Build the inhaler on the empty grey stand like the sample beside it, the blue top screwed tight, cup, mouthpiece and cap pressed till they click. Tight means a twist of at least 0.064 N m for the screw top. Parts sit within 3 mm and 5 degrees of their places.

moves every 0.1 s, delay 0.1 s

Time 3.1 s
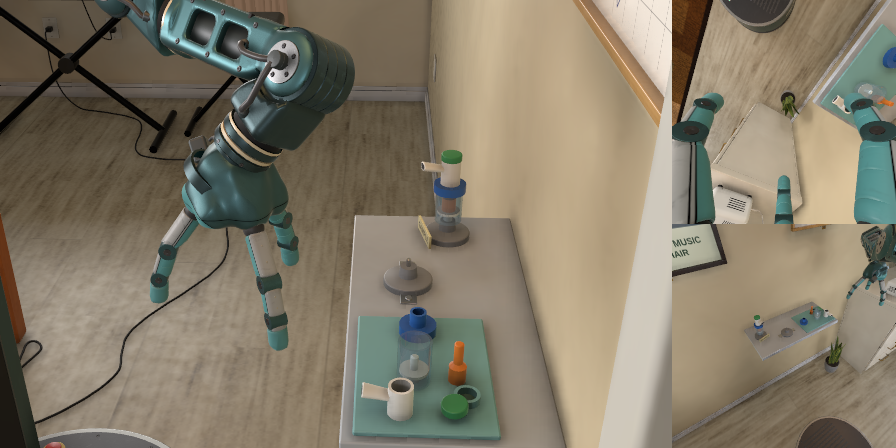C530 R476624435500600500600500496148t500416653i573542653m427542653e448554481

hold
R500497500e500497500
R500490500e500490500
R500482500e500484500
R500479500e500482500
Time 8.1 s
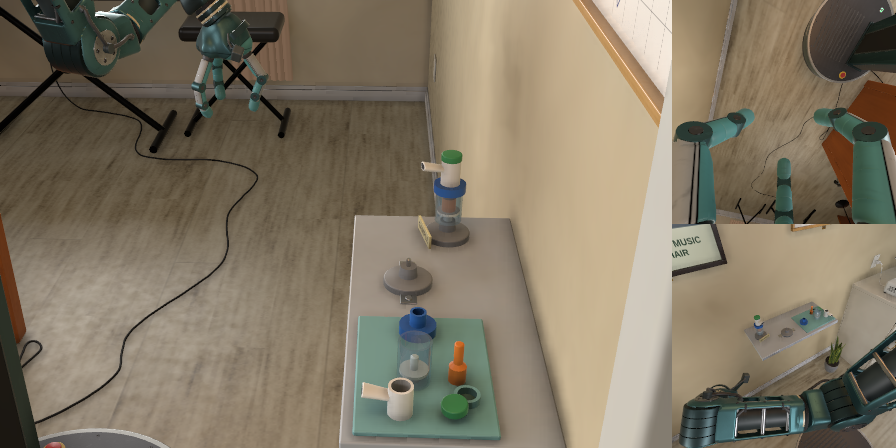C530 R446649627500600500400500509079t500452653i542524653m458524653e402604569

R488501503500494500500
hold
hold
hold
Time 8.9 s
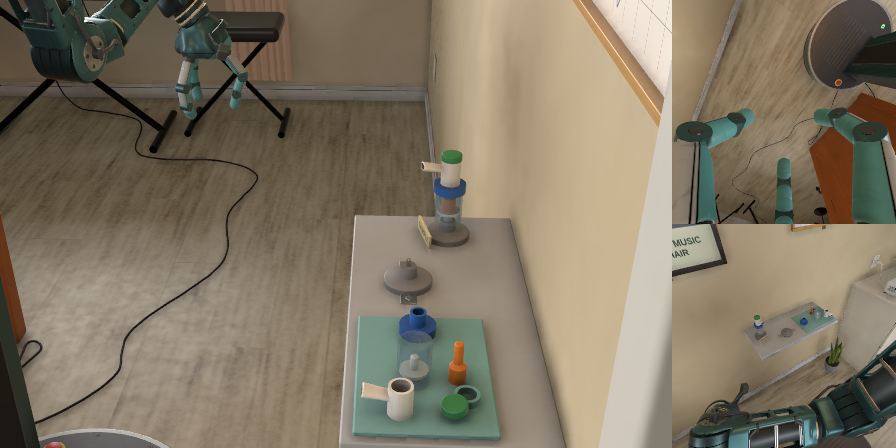C530 R441649628500600500400500501079t500452653i542524653m458524653e401604568

B504500467
R501500499 B505500458
B506500450
B507500443
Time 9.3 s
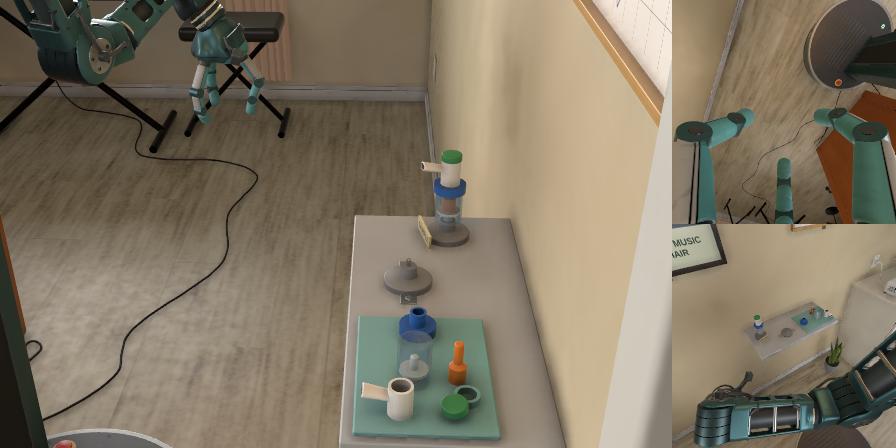C530 R451649621500600500401500510079t500452653i542524653m458524653e405604565

B508499437
R501500499 B508499431
B509499427
B510499423
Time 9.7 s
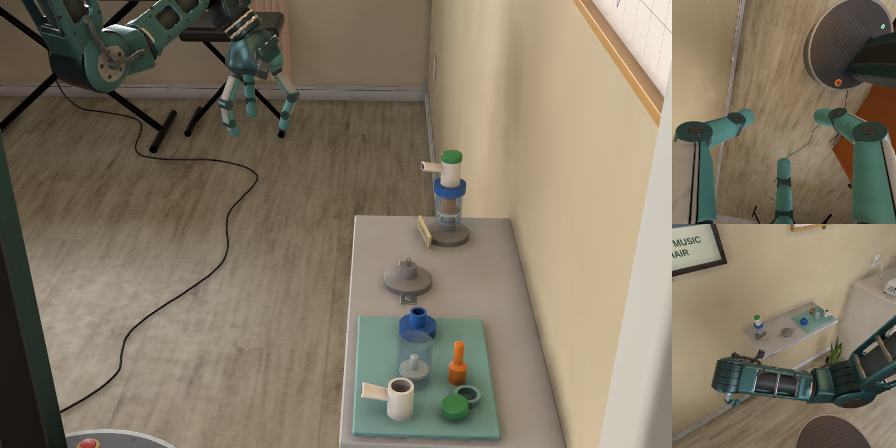C530 R470649601500600500405500531079t500452653i542524653m458524653e413604555

B510499419
B510499418
B510499417
B510499419
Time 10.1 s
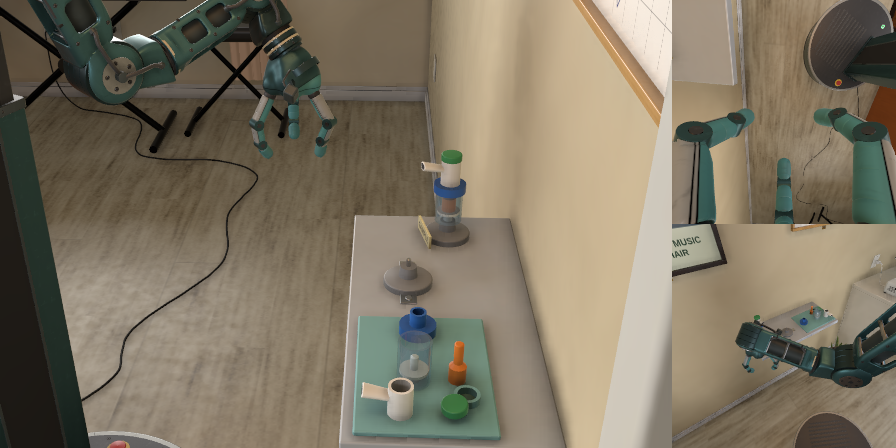C530 R484649578500600500414500550079t500452653i542524653m458524653e418604546

B510499421
B510499423
B509499427
B508499432
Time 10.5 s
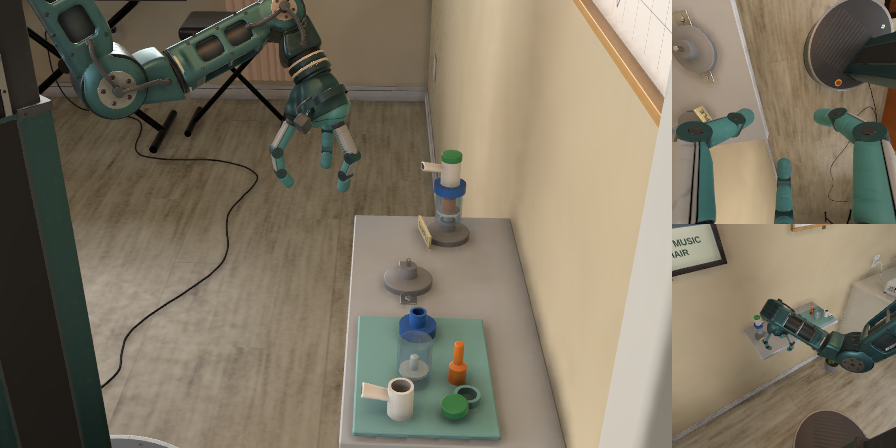C530 R495649546500600500430500571079t500452653i542524653m458524653e423604531

B507499438
B507499445
B506499453
R500500501 B505499462
